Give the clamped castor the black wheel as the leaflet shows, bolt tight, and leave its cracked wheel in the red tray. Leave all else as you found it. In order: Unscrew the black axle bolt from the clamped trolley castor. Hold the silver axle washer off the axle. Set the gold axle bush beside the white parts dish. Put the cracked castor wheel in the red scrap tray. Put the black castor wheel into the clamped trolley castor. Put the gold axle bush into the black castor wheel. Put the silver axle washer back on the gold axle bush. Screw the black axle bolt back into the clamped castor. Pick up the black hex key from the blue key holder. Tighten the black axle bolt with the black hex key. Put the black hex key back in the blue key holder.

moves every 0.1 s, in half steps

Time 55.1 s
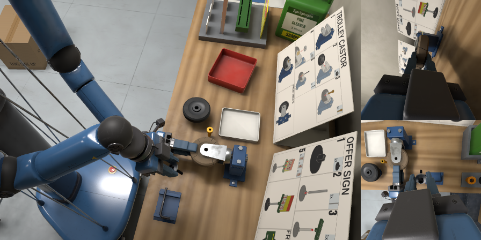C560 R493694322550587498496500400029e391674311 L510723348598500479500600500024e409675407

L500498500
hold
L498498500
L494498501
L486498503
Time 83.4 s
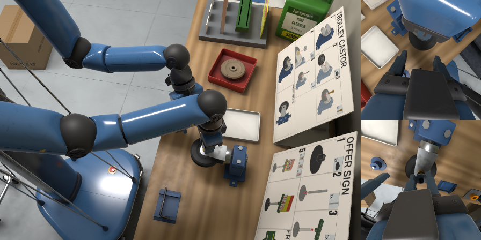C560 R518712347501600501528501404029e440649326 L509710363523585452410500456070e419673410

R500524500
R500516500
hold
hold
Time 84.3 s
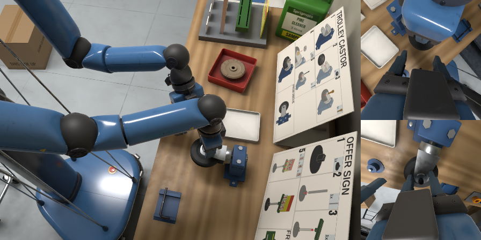C560 R518716347501600501528501404042e441648326 L509710363523585452410500456070e419673410

hold
hold
R498498500 L497496506500498500500
R498496500 L494492517500492500500
R498492500498496502500 L490486537500480498500
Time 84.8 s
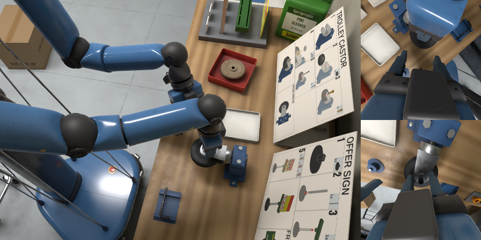C560 R518716347501600501528501404042e440649326 L509709366525585454412500452070e418674410

R498486500498488502500 L484476562498466498500
R496486500500468500500 L476470581496456498500
R496490500500446500500 L471466593498450496500
R498494500500426500500 L471466593498450496500
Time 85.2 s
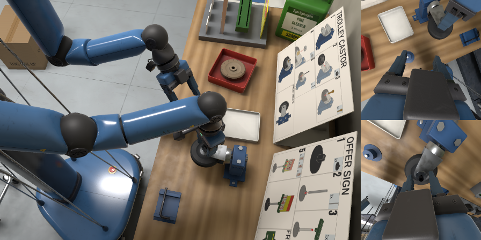C560 R517713347500600500556500417042e440649326 L503702384542583463433500425070e404675414

R500496500500410500500 L475468587498454496500
R500500498500404500500 L481476570498464498500
R500500500500410500500 L489484547500474500500
R500500500500428500500 L495492525500486500500
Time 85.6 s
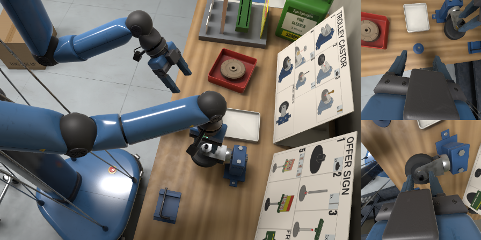C560 R517713347500600500596500471042e440649326 L500698397551582473453500412070e394675414

R500500500500452500500 L497496510
R500500500500474500500 L498500502500498500500
R500500500500490500500
R500498500
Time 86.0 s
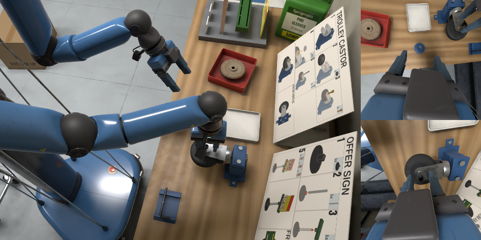C560 R517713347500600500599500488042e441648326 L499698398551582474455500411070e394675414

hold
hold
R500500500500500500460
R500500500500500500460
R500500500500500500460
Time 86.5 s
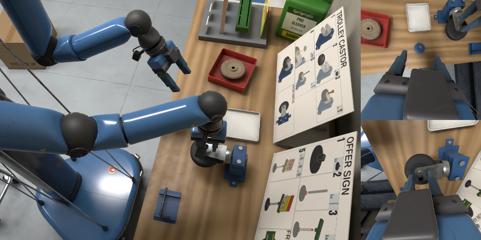C560 R517713347500600500599500488029e441648326 L499698398551582474455500411070e394675414

R498500500500500500464
hold
R500498500
R500498500500524500500
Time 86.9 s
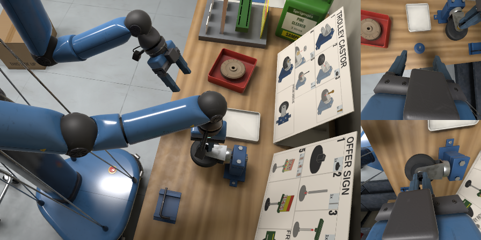C560 R517713347500600500599501485012e440648326 L499698398551582474455500411070e394675414

R500498500500568500500
R500498500500598500500
R500498500500606500500
R500498500498608500500
